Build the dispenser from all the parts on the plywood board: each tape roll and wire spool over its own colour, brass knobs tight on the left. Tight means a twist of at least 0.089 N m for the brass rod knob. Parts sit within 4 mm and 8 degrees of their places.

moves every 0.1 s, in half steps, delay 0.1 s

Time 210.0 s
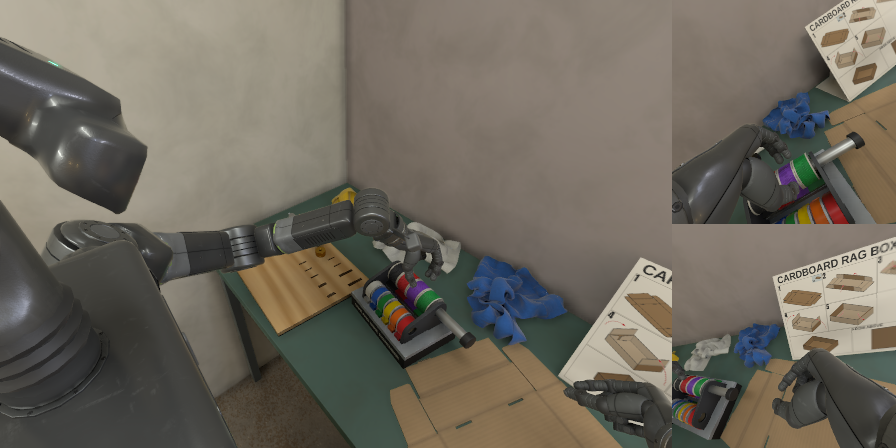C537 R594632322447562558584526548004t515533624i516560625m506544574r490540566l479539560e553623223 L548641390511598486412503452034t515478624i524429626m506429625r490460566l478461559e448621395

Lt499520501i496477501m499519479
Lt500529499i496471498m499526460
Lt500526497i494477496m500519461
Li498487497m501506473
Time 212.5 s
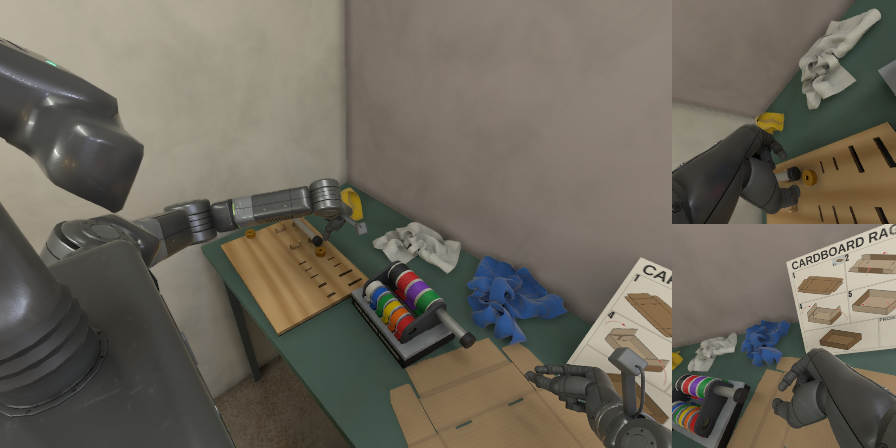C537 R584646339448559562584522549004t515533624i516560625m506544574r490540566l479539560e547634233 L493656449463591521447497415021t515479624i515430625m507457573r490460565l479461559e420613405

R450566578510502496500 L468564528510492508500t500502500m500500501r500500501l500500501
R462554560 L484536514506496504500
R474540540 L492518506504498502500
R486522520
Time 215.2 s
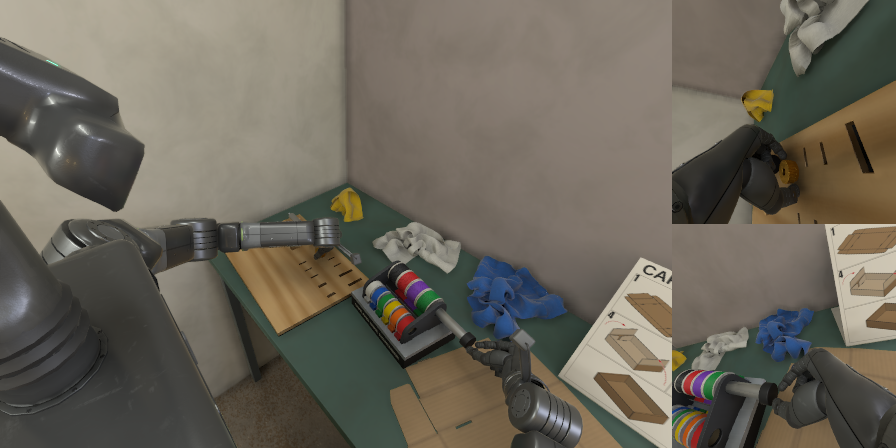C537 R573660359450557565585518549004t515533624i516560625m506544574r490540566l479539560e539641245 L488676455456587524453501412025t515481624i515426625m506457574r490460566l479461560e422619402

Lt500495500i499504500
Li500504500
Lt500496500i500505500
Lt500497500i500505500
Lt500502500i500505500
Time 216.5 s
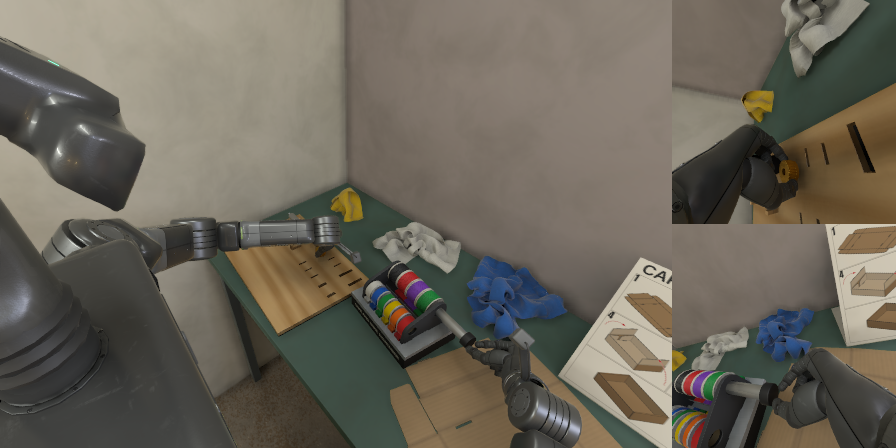C537 R572660360450557565585518549004t515533624i516560625m506544574r490540566l479539560e539641246 L489673455458588522452499412014t515474624i515433625m507457569r490460561l479461555e421618403

R490498514 L542460474464508470500
R490498516 L552466468456510464500m500500497r500499497l500499498
R488498516 L556470466452512460500
R490498514 L556472468452512458500
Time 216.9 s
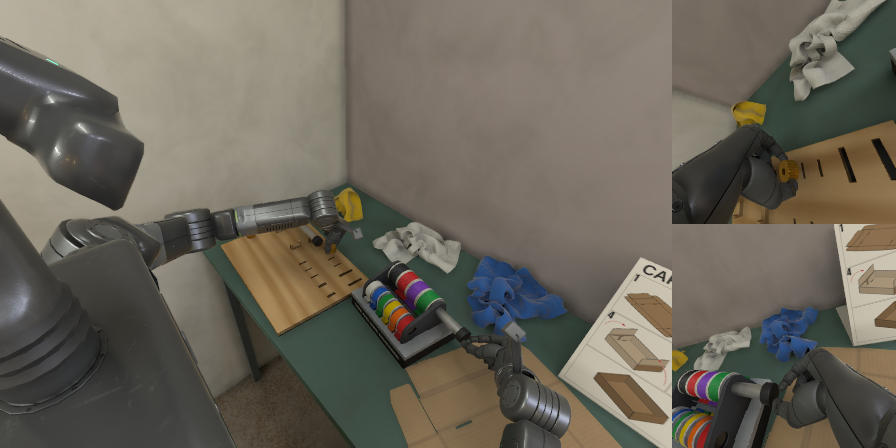C537 R570660363450557566585518549004t515533624i516560625m506544574r490540566l479539560e538642249 L499667448480598498445487418014t515474624i515432625m507457565r490459558l479460552e420615404

R490498514 L556472468450510458500m500499498r499499499l500499499
R490498514i499501501 L558472464450510458500
R488498514 L558474466450510460500
R490498514 L558476466452510458500m500499499r500499499l500499499
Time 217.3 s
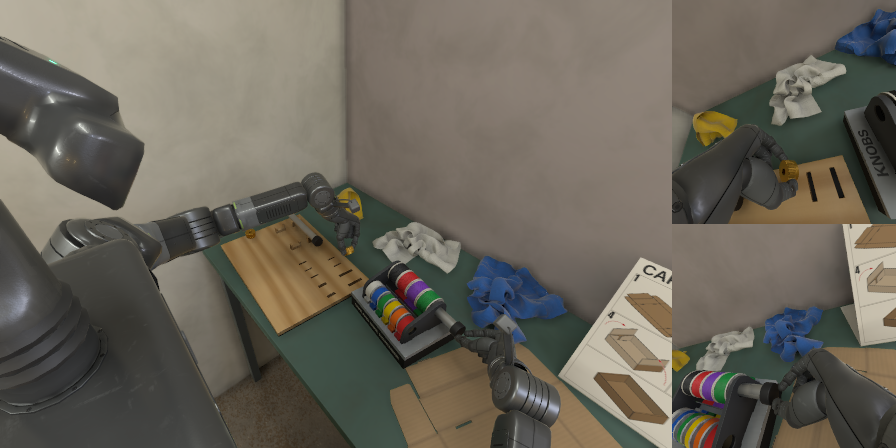C537 R568660366450557565585518549004t515533624i515561626m506544574r490540566l479539560e537642252 L511662441505594466434477428015t515474624i515432625m507456563r490458557l478459552e422616404

R490498514 L558478466452510458500
R490498514 L558478464452512458500
R490498514 L560478464450512458500
R492498514i500500499 L560484462452510460500
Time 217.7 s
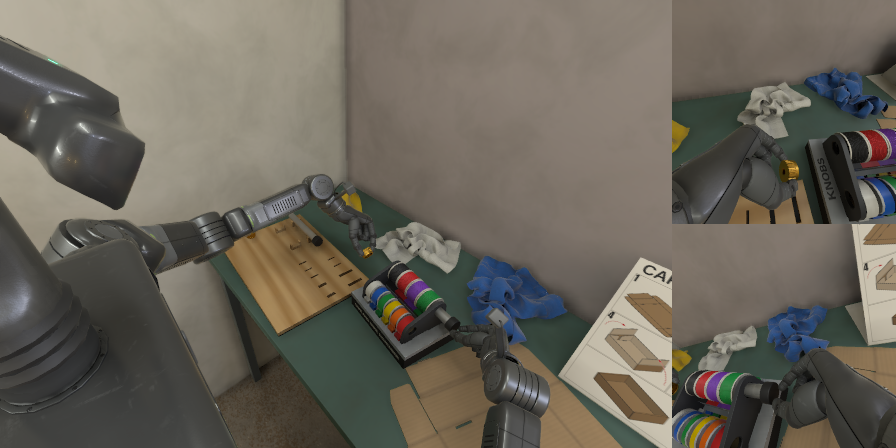C537 R566660370450557565585518549004t515533624i515561626m506544574r490540566l479539560e537642255 L523658434526573436422476442015t515474624i515432625m507455563r490458556l478458551e432619401

R492496514i500499499 L556492458456508464500
R492496508 L546504460470506474500
L534514464482504484500
L520514474
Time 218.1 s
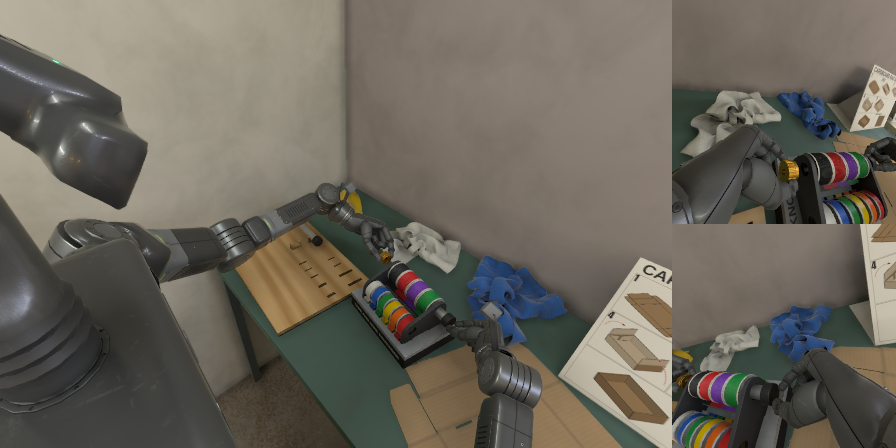C537 R565660372450557566585518549004t515533624i516560625m506544574r490540566l479539560e536642256 L533658426534551421416479451015t515474624i515432625m507455563r490458556l478458551e442622397

L510508484496500498500
hold
hold
hold
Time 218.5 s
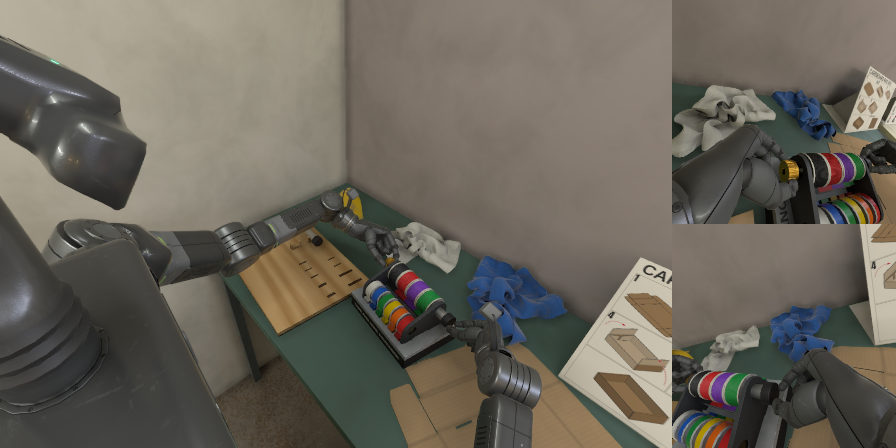C537 R565660372450557566585518549004t515533624i516560625m506544574r490540566l479539560e536642256 L535659424534549420415479451015t515474624i515432625m507455563r490458556l478458551e444622396

R498498502 L502498494498502498500
R496498504 L504498490494504496500
R494498508 L508498484494504496500
R494498506 L508496484496502498500
R494498506 L504496488494500508500
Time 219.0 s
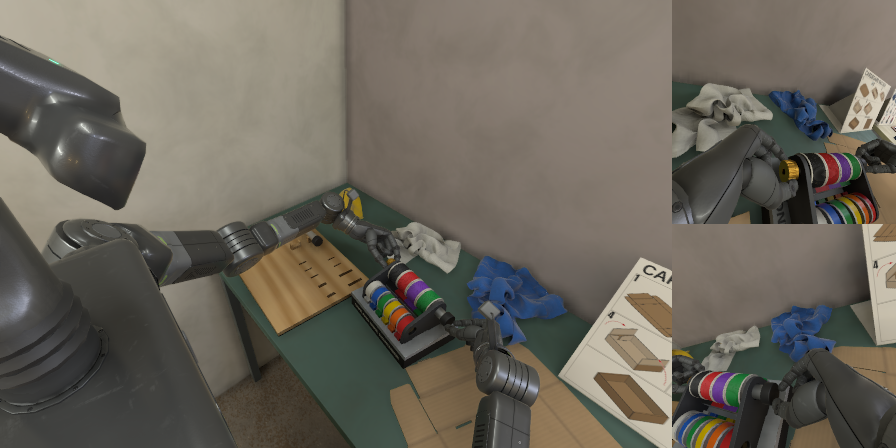C537 R565660373450557565585518549004t515533624i516560625m506544574r490540566l479539560e536642258 L536659423534546418414479453015t515474624i515432625m507455563r490458556l478458551e446622395

R494498506i500501500 L502498494488500518500
R492498508i500501501 L502498498484500526500
R492498510 L504500498484500530500
R492498510 L504502498484500528500
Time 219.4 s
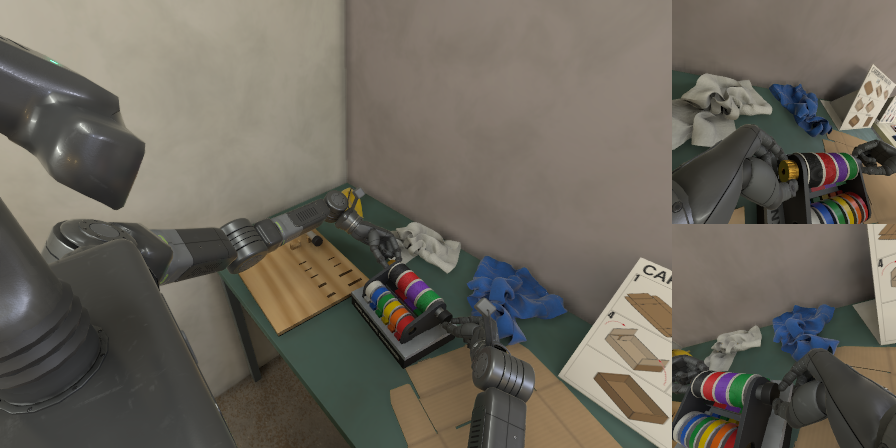C537 R564660374450557566585518549004t514533624i516560626m506544574r490540566l479539560e535642259 L536659422529542414418465455015t515474624i515433625m507455563r490458556l478458551e451617397

R492498510 L504502496486502524500
Ri500502500 L502500494492502516500
R494496504t502500500 L502498494
Rt502501500
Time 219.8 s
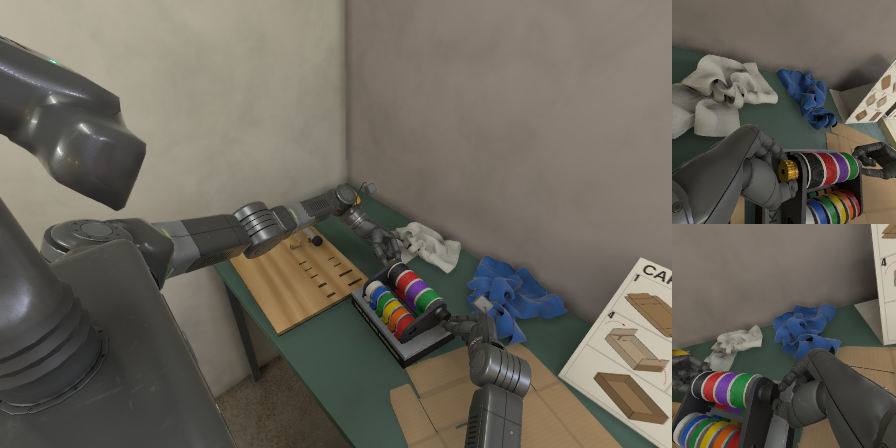C537 R563660375450557565585518549004t514533624i516559625m506544574r490540566l479539560e535642260 L536660422522539411424450459015t515474624i515433625m507455563r490458556l478458551e459610398

hold
hold
hold
hold
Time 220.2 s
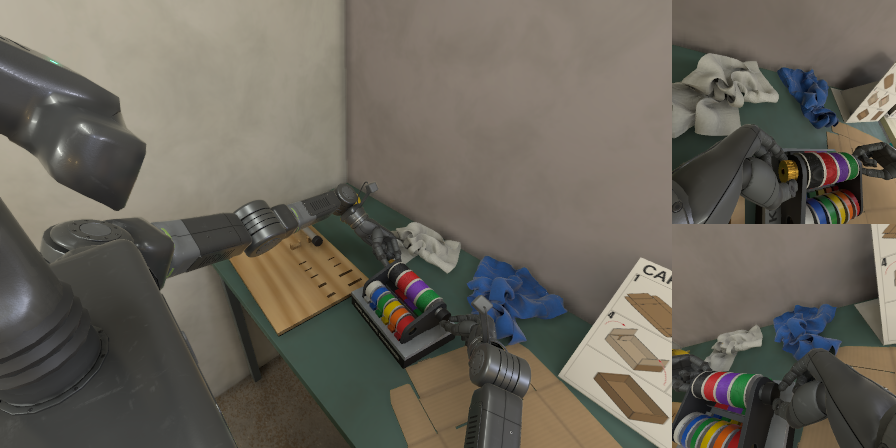C537 R563660375450557565585518549004t514533624i516560625m506544574r490540566l479539560e535642260 L536660422522539411424450459015t515474624i515433625m507455563r490458556l478458551e459610398

R494496504t503501501 L500498492506500488500
R494496506 L498498492510500480500
L498500494504500492500
R492496508 L502500494494500510500
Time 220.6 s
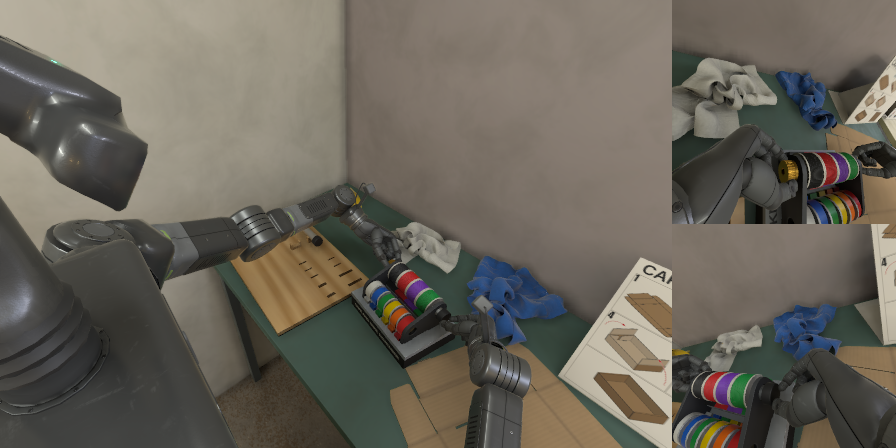C537 R563660376450557565585518549004t514533625i516560625m506544574r490540566l479539560e535642260 L536660422525541412420457457015t515474624i515432625m507455563r490458556l478458551e454614397

L504500494492500514500
Rt504500500
hold
Rt504500499
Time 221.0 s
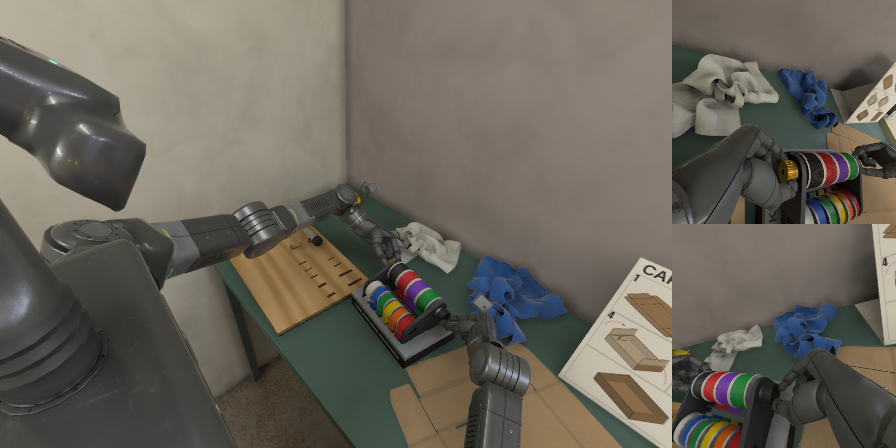C537 R563660376450557565585518549004t514533625i516560625m506544574r490540566l479539560e535642260 L536660422523539411424450459015t514474624i515433625m507455563r490458556l478458551e458610398

hold
L502500492502502494500
R492496506t504501500 L500498492510502482500
Ri500502501 L500498492508500486500
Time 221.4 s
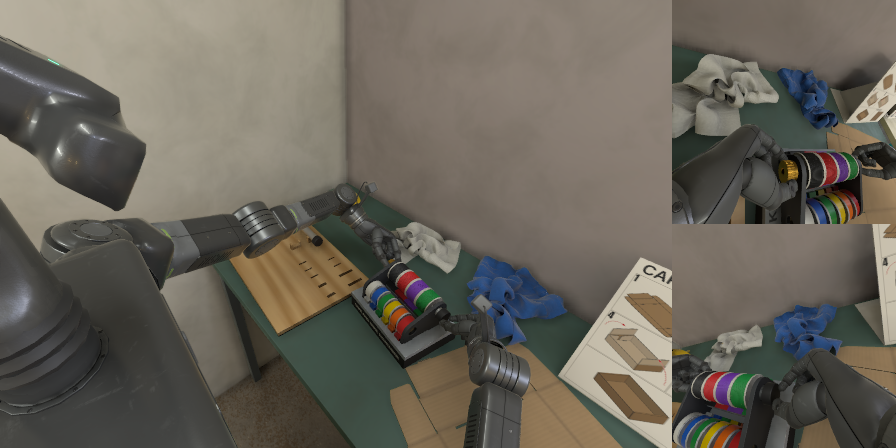C537 R563660376451557565585518549004t514533624i516560625m506544574r490540566l479539560e535642260 L536659422523540411422453459015t514474624i515433625m507455563r490458556l478458551e456613397

R490496508t505501500 L500500494498500504500
L504500494490500516500
Rt505501500
hold
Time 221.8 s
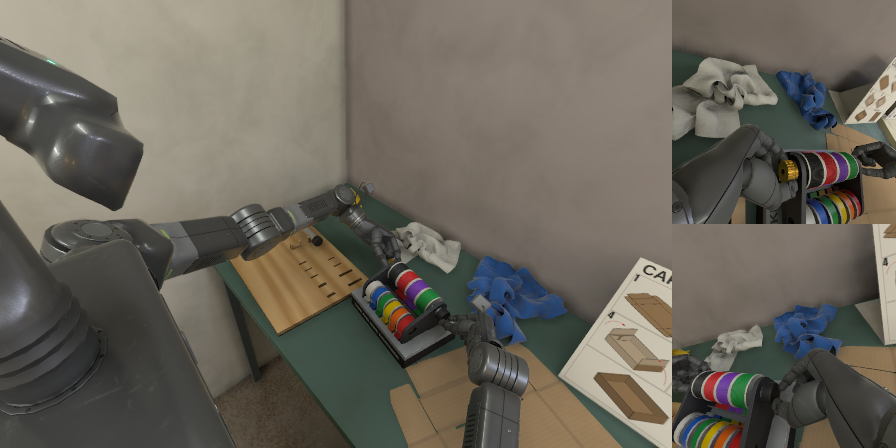C537 R563660376451557565585518549004t515533624i515561626m506544574r490540566l479539560e535642261 L536659423523539411423451459016t515474624i515433625m507455563r490458556l478458551e459610398

hold
Rt503498500i499504500
Rt503491500i499511500
Rt503483500i499518499
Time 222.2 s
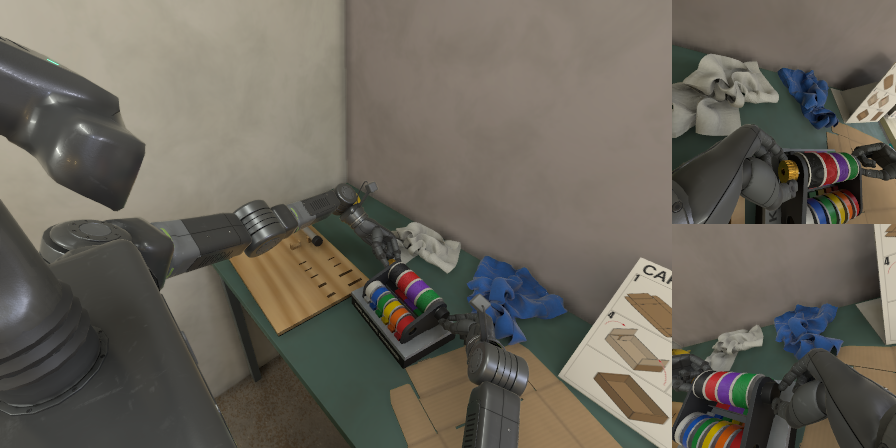C537 R563660376450557565585518549005t515533624i515562626m506544574r490540566l479539560e535642261 L536659423522539411424450459016t515474624i515433625m507455563r490458556l478458551e459610398

Rt504482500i500516499
Rt504482501i500505500
Rt500494500i500498500
R502498496t497502500
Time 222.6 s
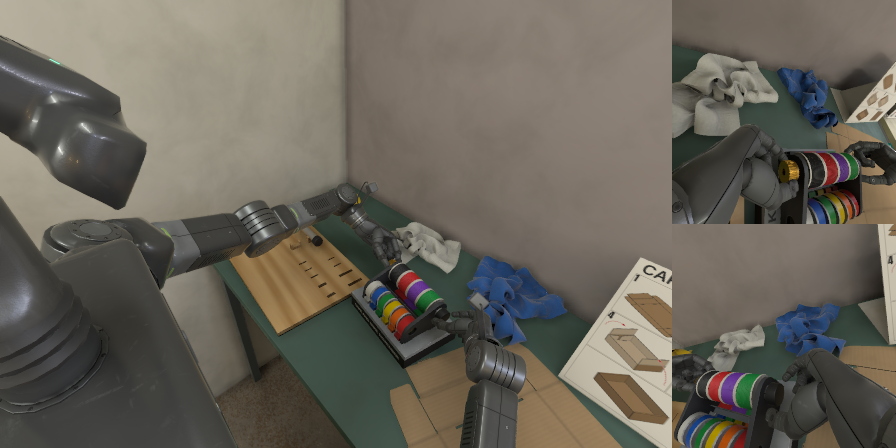C537 R562660377450557565585518549032t519514624i515578625m506544574r490540566l479539560e534642261 L536660422522539411424450459016t516474624i515433625m507455563r490458556l478458551e459610397

R506498490504500496500t496505500
R508498484506500492500t497505500i500499500
R502496488512500478500
R494496496520500466500t500501500
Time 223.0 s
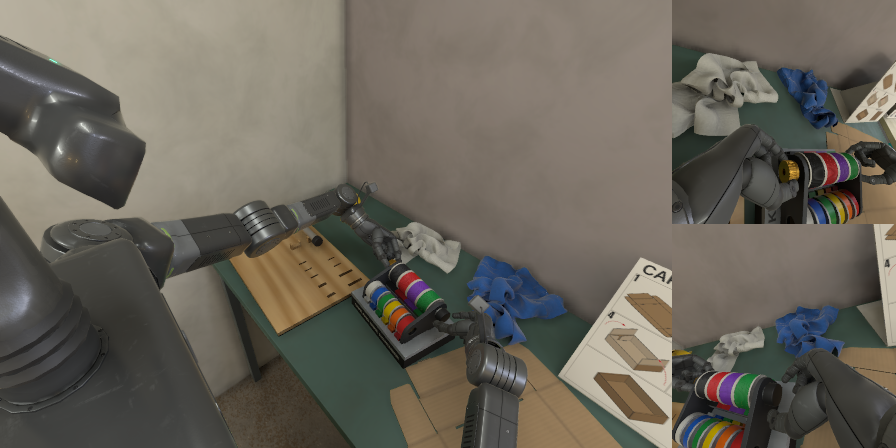C537 R563660376452557567586513550026t515519624i515575625m506544574r490540566l479539560e534643258 L536660422522539411423450459016t516474624i515433625m507455563r490458556l478458551e459610397

R486498504528500454500
R486498506530500452500
R486498506526500456500
R490498502520502468500
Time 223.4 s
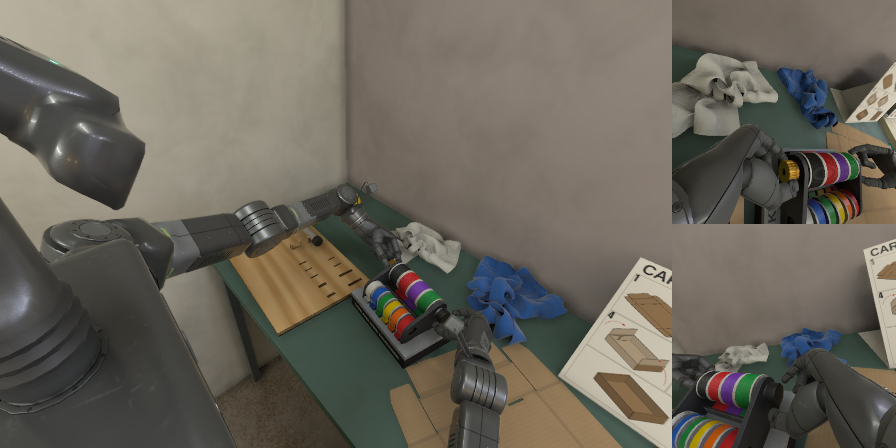C537 R561660377469556577584478549025t515519624i515575625m506544574r490540566l479539560e527648255 L536660422522539411423450459016t516474624i515433625m507455563r490458556l478458551e459610397

R494498500510502482500
R498498498504500494500
Lt500480494r500499500
hold
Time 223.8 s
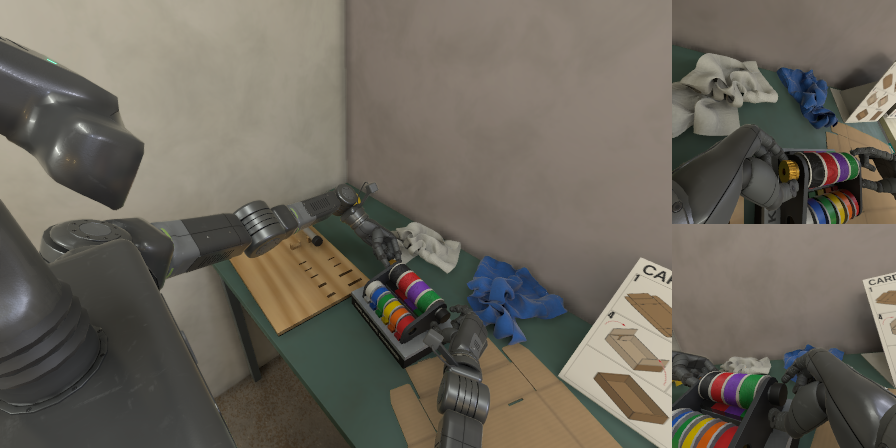C537 R561659378476554580581466547025t515519624i515575625m506544574r490540566l479539560e525648254 L536660422522539411423450459016t516474624i515433625m507455563r490458556l478458551e459610397

hold
Rt500504500i500495500
hold
hold
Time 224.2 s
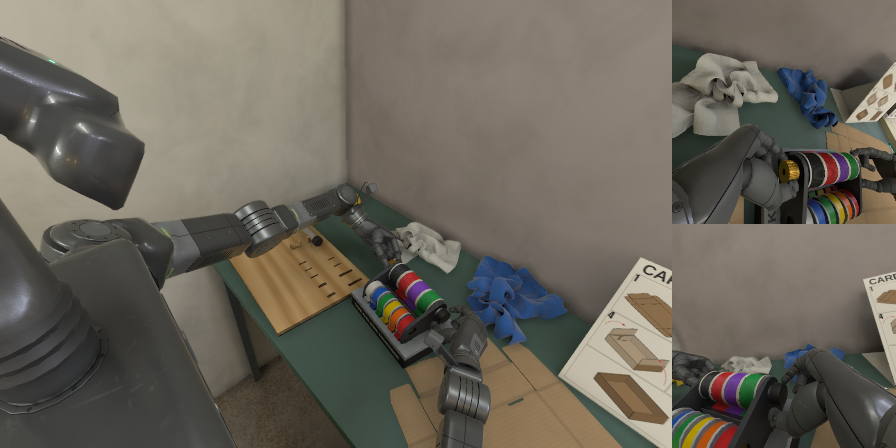C537 R561660378476554580581466547021t515522624i515571625m506544574r490540566l479539560e525648254 L537660422522539411423450459016t516474624i515433625m507455563r490457556l478458551e459610397

Rt500503500i500495500
Rt500503500
Rt500503500i500501500
R500498498t500504500i500501500
Ri501494499r500500499
Rt501510498i502485497m500500497r500500497l500500498
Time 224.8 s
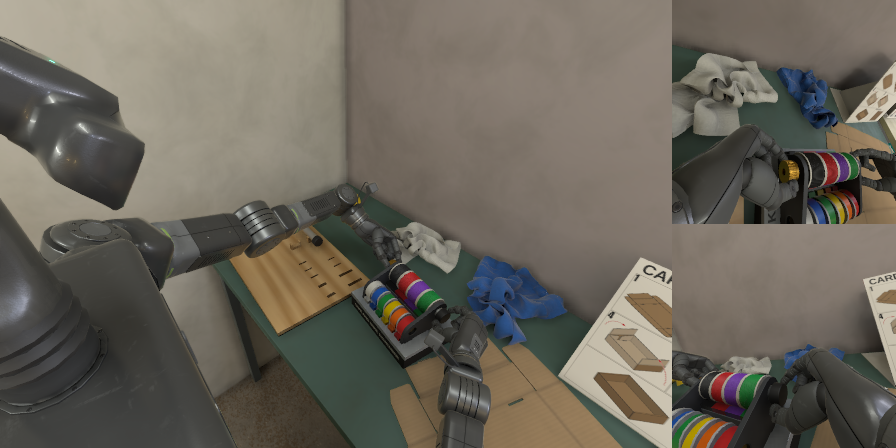C537 R561660378476554580581466547017t515525624i515570626m506544574r490540566l479539560e525648254 L537660422522539411423450459016t516474624i515433625m507455563r490457556l478458551e459610397

Rt502518495i503479494
R500498498496500508500t502519494m500500497r500500497l501500497 L498500496504500494500
R502496500488500520500t501520494i502480494m500500497r500500497 L498498496510500482500
R504496502480500536500m500500497r500500497l501501497 L496498494518500468500
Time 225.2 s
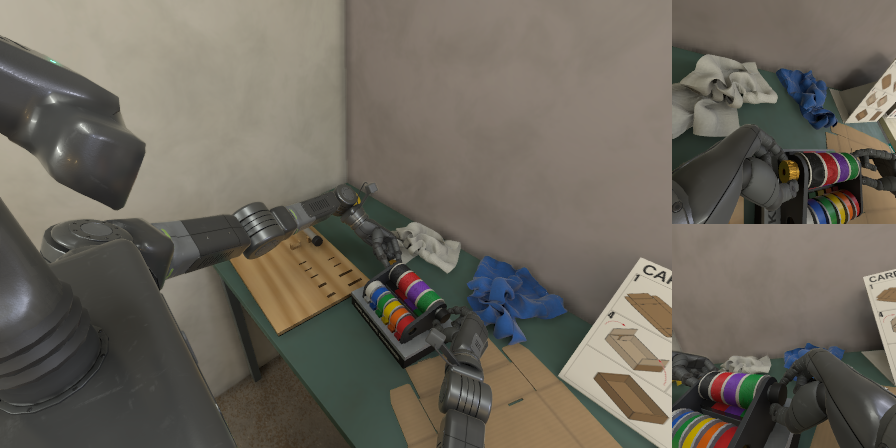C537 R561660378473555579583472548015t515526624i516567625m506544570r490540563l479539557e526648255 L537660422524540412421455458016t516475624i515433625m507455563r490457556l478458551e456613397

R504496502472500550500t502520494m500500497r500500497e538476528 L494496494526500454500e428566488
R506498504466500560500t503519494m500500497r500500497l500500498e562460530 L494496494530500448500
R508500504464500562500m500500497r500500497l500500498 L494498494532500444500
R508502502462500562500 L494498494532500444500
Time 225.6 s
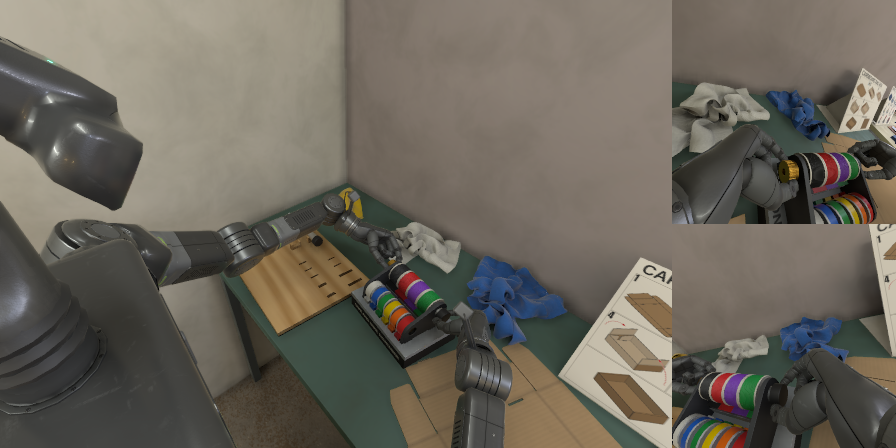C537 R561659378452557567586515549015t514525624i515566625m507544566r491540559l479540554e535642261 L536659422538546420412491453016t516475624i515433625m507455563r490457556l478458551e444625394

R506502502464500562500m500500497r499501498l500501498 L492498494532500444500
R506502504464500562500 L494500494532500444500
R506504502464500562500 L494500494532500444500
R504504502464500562500i503483495m500501499r500501499l500501499 L494502494532500444500
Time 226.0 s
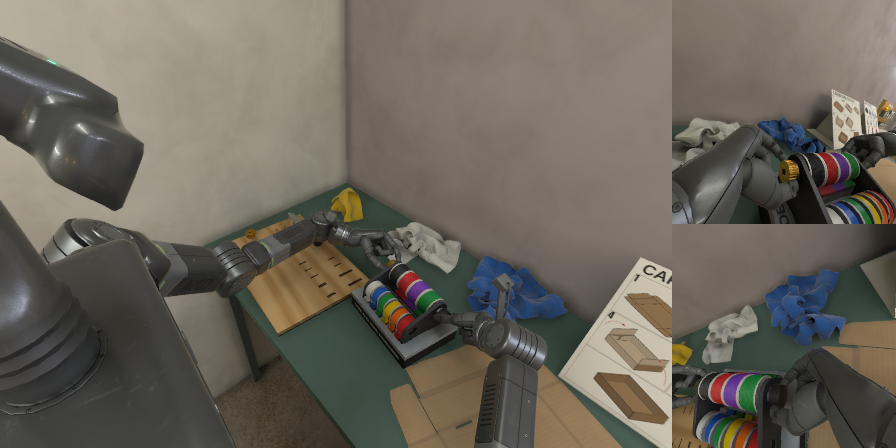C537 R562660379430546554570560540016t514524624i515566625m507544564r490541557l478541552e542633272 L536659422555545430417533456016t516474624i515433625m507455563r490457556l478458551e442632388

R504504502464500560500 L494502492532500444500
R504504502468498554500 L494502492528500448500
R502504502474498544500t503521495r500502499 L496502494522500460500
R502502500484500530500 L498500496516500474500
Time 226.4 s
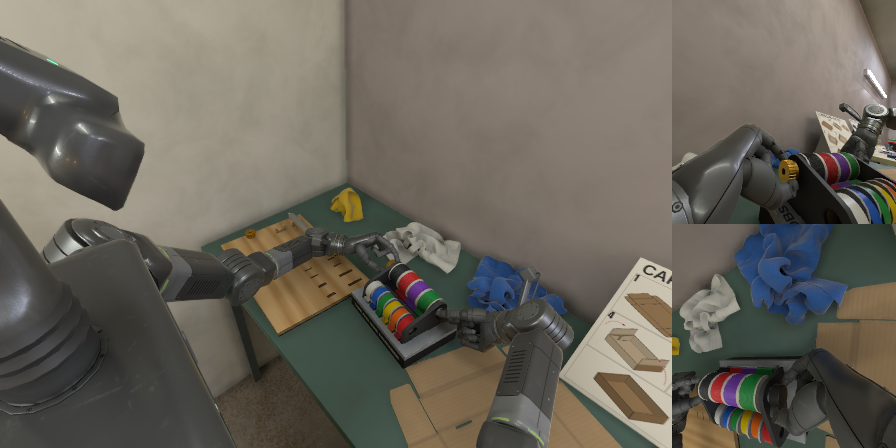C537 R562660379415527546542588524016t514524624i515565625m507545563r490542556l478542551e545621286 L535659422569536438434566465015t516474624i515433625m507455563r490457556l478458551e448632386

R502500496 L498500498508500488500t499480494
R502498494498500502500t504522494 L498498498
hold
hold
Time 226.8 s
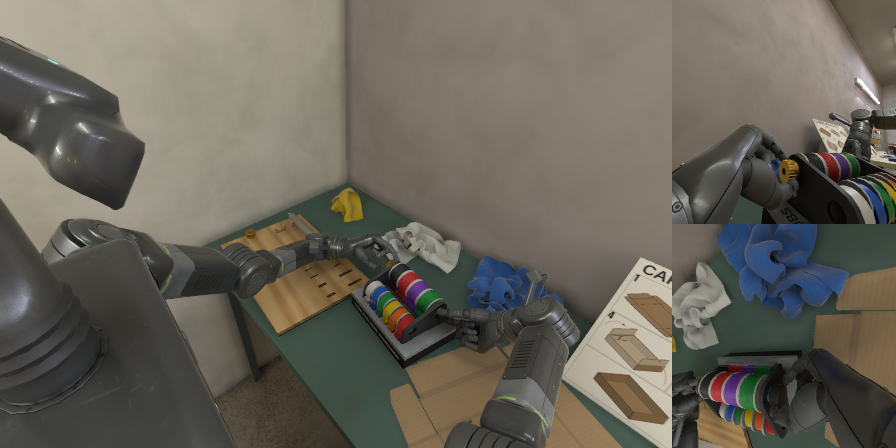C537 R562660379414524545536591521016t515525624i515566625m507545563r490543556l478542551e546618288 L535660422571535439437571467015t516474624i515433625m507455563r490457556l478458551e450630387

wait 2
Rt502511498i501491498 Lt499490498i502510498
R502498498504500494500t500499500i500499500 L500498498498500504500t501500500i500501500
R502498496512500478500i500501500 L500498500490500520500t500501500i500499500
R500496496524502458500t500499500i500502500 L502496498480498538500t500501500i500498500
R496492494536502438500t500499500i500503500e486574414 L504494498470496556500t499502500i500498500
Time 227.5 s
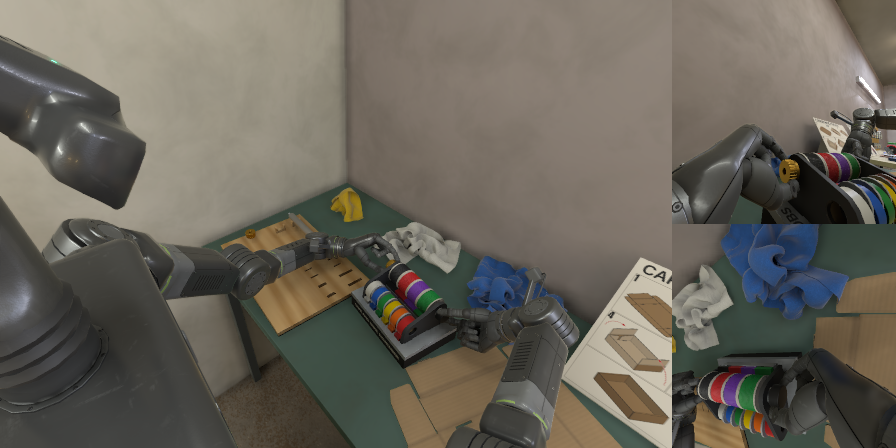C537 R562660379416530546544586525020t515521625i515567626m507545563r490543556l478542551e545624283 L535660422568538437432564464018t517476624i515431626m507455563r490457556l478458551e446633386

R490492494544500424500i500503500e480574404 L506492498464496566500t499503500i500498500
R488492494550500416500t499498499i500505500m500499504r500498504l500498502e470570406 L508494500460496574500t500503500i500497500e468476538
R486492494552500412500m500498507l501498503e456568412 L510496500458496580500t500502500m500501503r500501502l500501502
R486492492554500408500t500499500m500498507r500498507l501498506 L508498502456496584500m500501506r500503504l500501503
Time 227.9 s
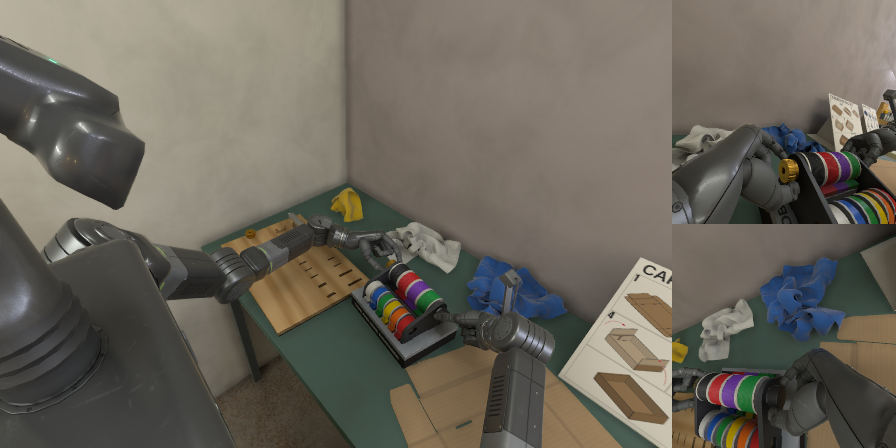C537 R562660379438552559579543545024t515519624i515572626m507544565r490542558l478541552e540638265 L536660421550548428414517452022t516478624i515428626m507455563r490457556l478458551e439630391

R486494492554498408500t500501500m500500506 L508498502456498582500t499501500r500502506l501502506
R488496492548498422500m500501504 L506500504462498570500m500500506r500501505l500501504
R490498492538500438500m500501503r500500502l500500502 L506498502470498554500m500500506r500500504l500500503
R494500494522500464500t500501500r500500502l500500502 L502498498482500532500r500501503l500500502
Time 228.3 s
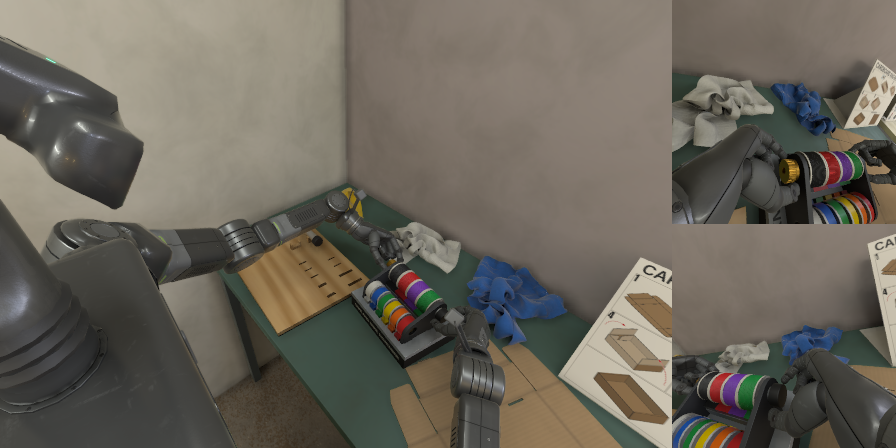C537 R561659378469556577584479549024t515519624i515573626m507543573r490541563l479539557e530646254 L537660422526546415420460455023t515479624i515427626m507456570r490459563l478460556e452616398

R494500498510500484500r500500502 L500496496492500514500r500500502
R498498498 Lr500500502
Rm500500501 Ll501500501
hold
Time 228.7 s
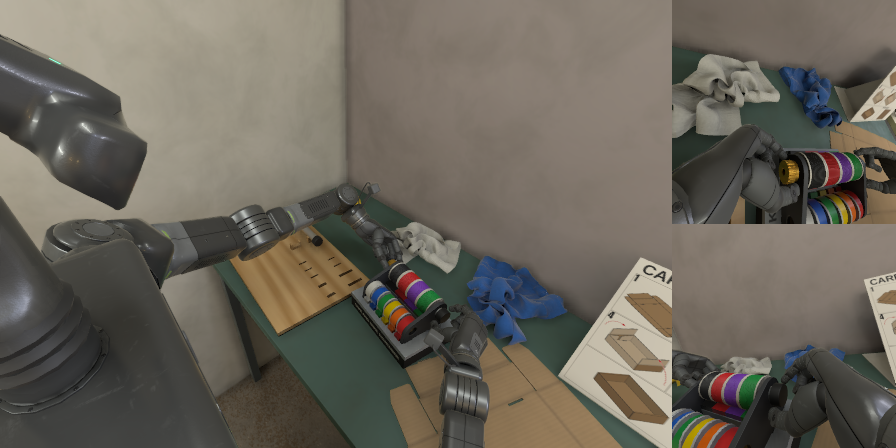C537 R561659378476554581581466547023t515520624i515574626m507544574r490541566l479539559e528647253 L537660422522543412425450457023t515480624i515426626m507456574r490460565l478460558e455613398

Rt500504500i500495500 Lt500496500i500505500l501501502
Ri500494500 Lt500495500i500506500l500501501
Rt500504500i500494500 Li500506500
Rt500504500i500499500 Lt500501500i500506500
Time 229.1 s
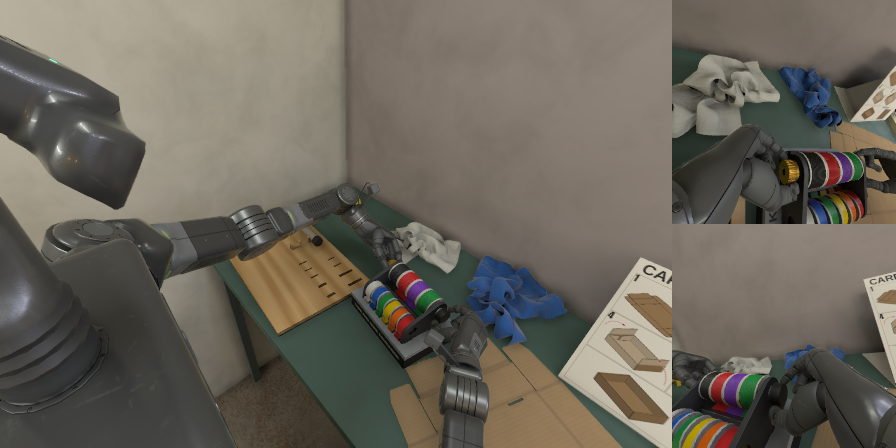C537 R561659378476554581581466547018t515523624i515570626m507543574r490541566l479539559e528647253 L537660422522543412425450457019t515477624i515431626m507456574r490460566l479461560e455613398

Rt500504500 Li500504500
Rt500501500i500495499 Lt500494499i500507498
Rt500507498i501488497m500500498r500500499l500500499 Lt501486497i502513496m500500497r500500497l501500498
Rt501514496i502482495m500500497r500500497l501500497 Lt502481495i503517494
R500498498496500508500t501516496i502481495m500500497 L498496496506500494500m500500497r500500497l501500497
R502498500484500526500t501516496m500500497r500500497 L496494496514500476500t501482496i502517495m500500497r500500497l501500497
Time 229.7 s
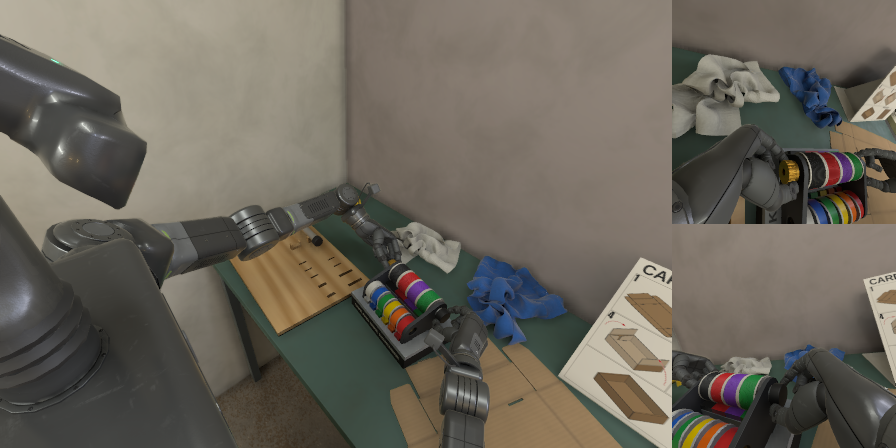C537 R561659378476554580581466547015t515526624i515568625m507544572r490541564l479539557e528647253 L537660422522543412425450457016t515476624i516434625m507456571r490460564l479461558e454614398

R506498502472500550500i503482495m500500497r500500497l501500498 L496494496526500456500m500500497r500500497
R508498504458500572500m500500497l500500498 L492494494536500436500m500500497r500500497l500500498
R510502504450500586500m500500497r500500497l500500498 L492494494544500424500m500500497r500500497l500500498
R510504504446500590500m500500497l500500498 L492496492546500420500
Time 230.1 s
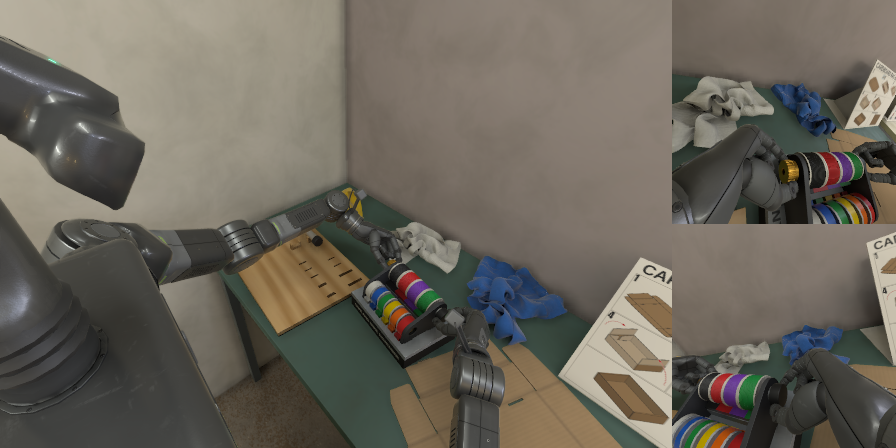C537 R561659378455557569586508550015t515525624i516567625m507544569r490540561l479539555e537641261 L536660421537550421414486451016t515475624i515433626m507456568r490460560l479461555e440627393

R510504504446500590500m500500497r500501497l500501498 L492498492546500420500t502484496m500500497r500499497l500499498
R508506502450500584500 L492500494542500424500
R508506502454500580500i501485495m500500497l500501498 L492500494540500428500
R506506500460500566500t502518495m500501498r499501498 L494500492534500440500m500499498r499499499l500499499
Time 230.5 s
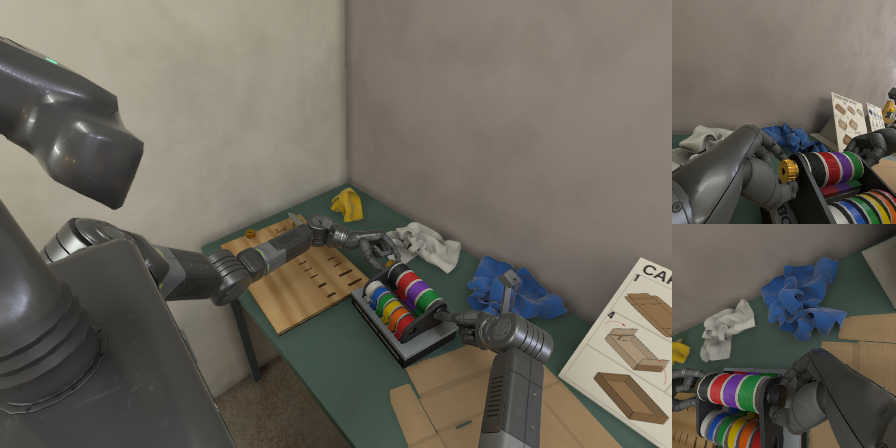C537 R562660379425541551562569536016t515524624i516565625m507544565r491541558l479540553e544628278 L536660422562545436422544455016t515475624i515433626m507456564r491459557l479460552e441636384

R504504498468500552500 L496500494528500452500
R500502498482500530500 L498498494518500472500
R500500498492500514500i502486496m500501499r500501499l500501499 L498498494508500488500t501484496i503519494r500498499l500499499
R500498496
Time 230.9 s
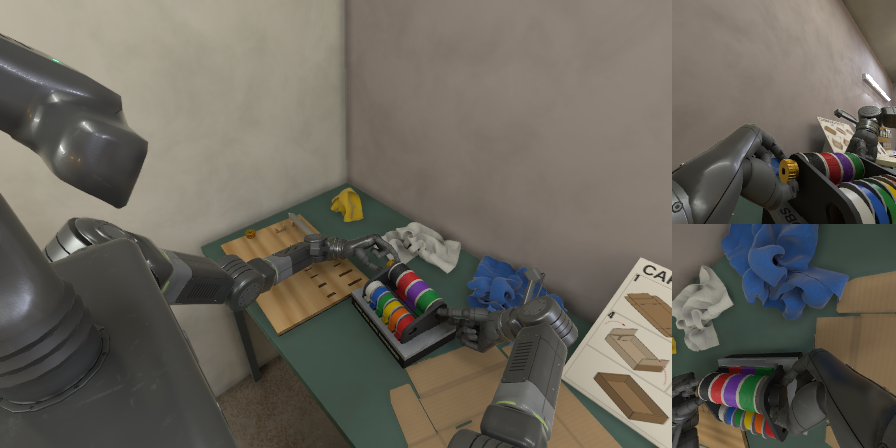C537 R562660379414524545537591521016t514524624i515565625m507545563r490542556l478541551e546618288 L536660421574535443439571464016t515475624i515433626m507455563r490459557l478459552e446635383

hold
Rt503519495r500501500
hold
R500498498500500498500t502510498i501492498 Lt501491498i502510497
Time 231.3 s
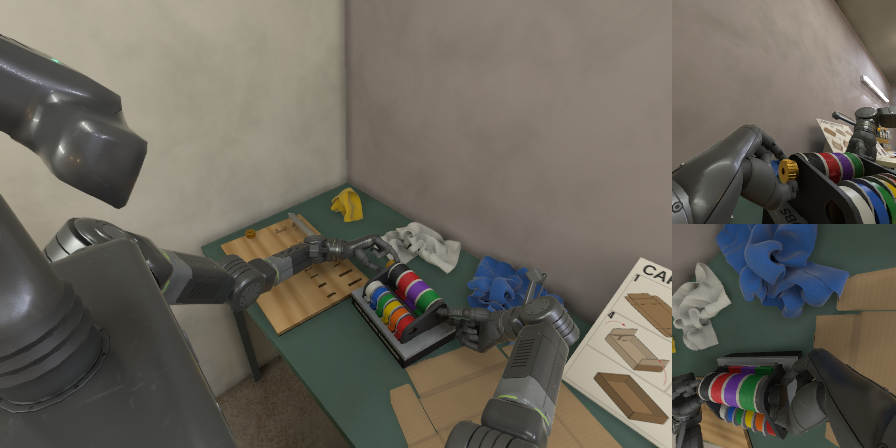C537 R562660379414524545536591521017t514524624i515566625m507545563r490543556l478542550e546618289 L536660421574535443439571464016t515475624i515433626m507455563r490457556l478458551e446635383

R500498498502500498500t500501500i500499500r500499500 L498498498500500502500t500499500i500501500
R500498496508500488500t500499500i500501500 L500498498494500510500t500501500i500499500
R498496496518500470500t500499500i500502500 L502496498486500526500t500502500i500499500
R496494494528500450500t500499500i500502500 L502494500476500544500t500502500i500499500
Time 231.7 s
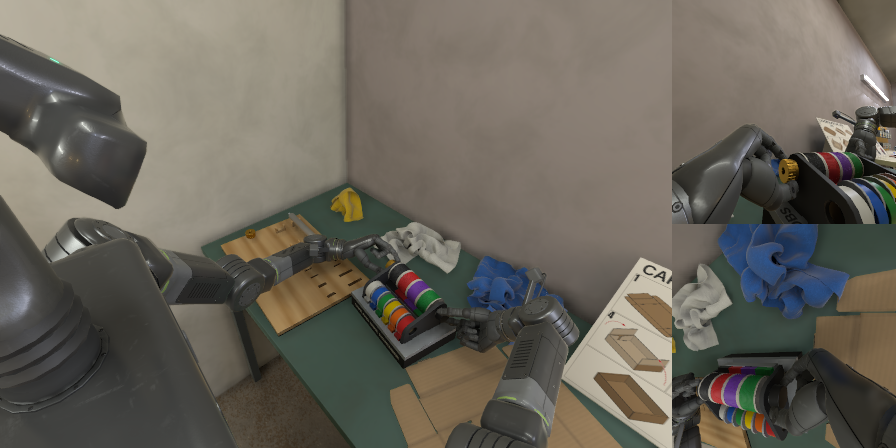C537 R562660379415527546541588524020t514522624i515567625m507545563r490542556l478542550e546622285 L536660421573537442436567463019t515476624i515431626m507455563r490457556l478458551e444636383

R494492494538500432500t500498500i500503500 L504492500466500560500t500503500i500498500e456494524
R492490492546500422500t500497500i500504500e478572406 L506492502460500570500t500503500i500495500m500501504r500501502l500501501
R490490492552500414500t500497499 L506496502456500576500m500501506r500502506l501502505
R488490492554500410500t500499500i500503500m500499502r500500501l500499501 L508496502454498580500i500498500r500501505l500501504
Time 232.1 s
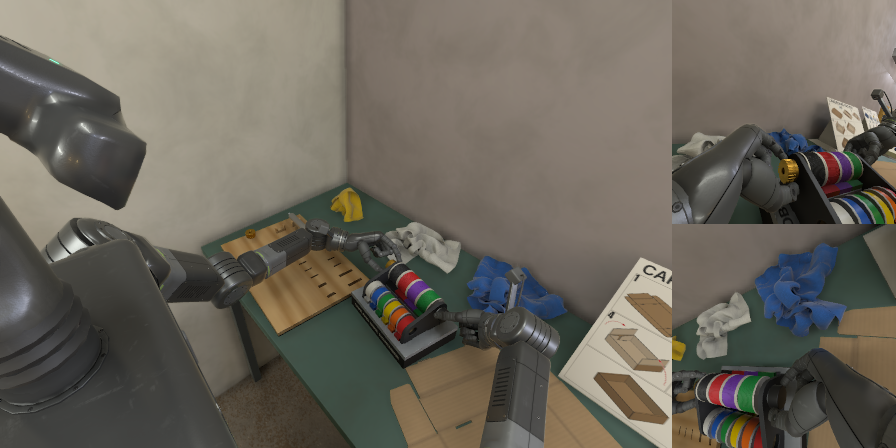C537 R562660379434550556574552542024t514519624i515571625m507545562r490542556l478542550e541636267 L536660421554549431416526452023t515479624i515428626m507456565r490458557l478459551e438632389

R486492492554500408500t500502500m500499505r500499502l500499503 L508498502454498582500m499500506r500501503l501502504
R486494492552500412500m500499506r500499506l501498506 L508498504456498578500m499500505r500500502l501502503
R488498492544500428500m499500506r500499504 L506498504464500564500m500500505r500500502l501501503
R492500494532500450500m499500506 L504498500474500546500m500500502r500500502
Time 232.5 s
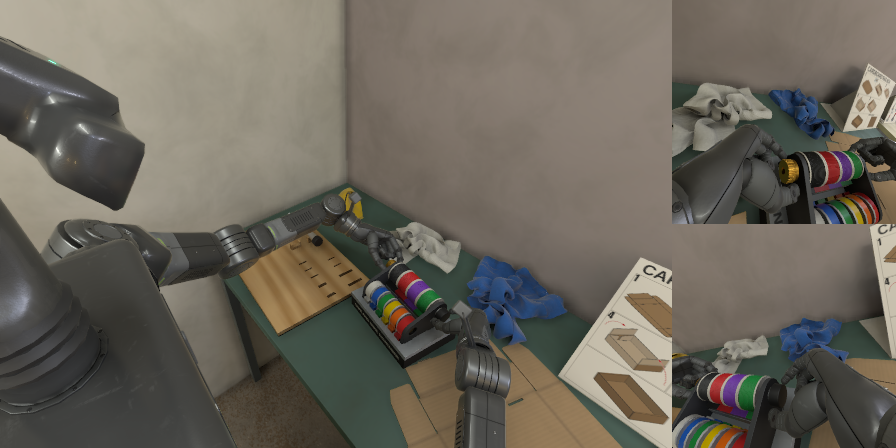C537 R561659378467557575586485549024t515520624i515573625m507544568r490541560l478540555e531646255 L536660422528547416418466453024t515480624i515426626m506456572r490459562l479462557e449618397

R496500496518500472500m500499505r500499505l500500502 L500498498488500524500m500500502r500500502
Rm500500502 Lr500500502l500500501
Rm500500502l500500502 L498496496l500500501
L500496496500500500500r500501501l500500501
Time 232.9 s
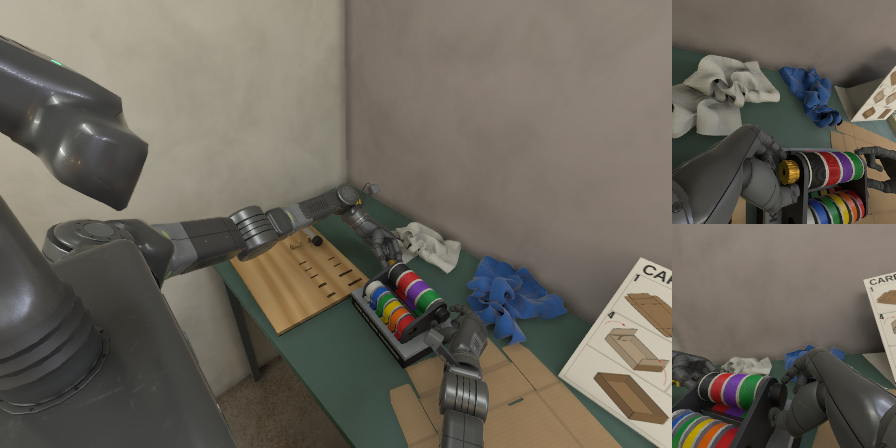C537 R561659378476554581581465547023t515520624i515573625m506544573r490540565l478539558e528647253 L536660422522544413425450457024t515480624i515426626m506456574r490459564l479461559e454613398

Rl500500502 Lr500501501
hold
Rt500501500i500499500 Lt500499500i500503500r500500501
Rt500505500i500495500l501500500 Lt500495500i500507500
